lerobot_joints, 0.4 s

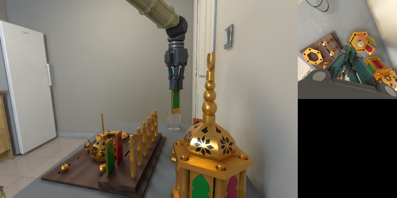R joints 125 9 37 64 -36 -73 15, 927 -75 282, -1 0 -100, 25 -97 0, 4. Torso joints 581. Base. Camera 637 -674 334, 27 95 -16, 96 -28 -3
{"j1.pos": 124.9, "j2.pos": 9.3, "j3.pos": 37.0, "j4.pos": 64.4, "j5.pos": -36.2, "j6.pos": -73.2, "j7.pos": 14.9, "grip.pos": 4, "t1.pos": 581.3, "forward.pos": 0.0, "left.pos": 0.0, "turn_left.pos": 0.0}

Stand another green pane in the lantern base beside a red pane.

{"j1.pos": 120.5, "j2.pos": 8.9, "j3.pos": 33.3, "j4.pos": 62.5, "j5.pos": -35.5, "j6.pos": -68.5, "j7.pos": 20.6, "grip.pos": 0, "t1.pos": 581.2, "forward.pos": 0.2, "left.pos": 0.0, "turn_left.pos": 0.0}
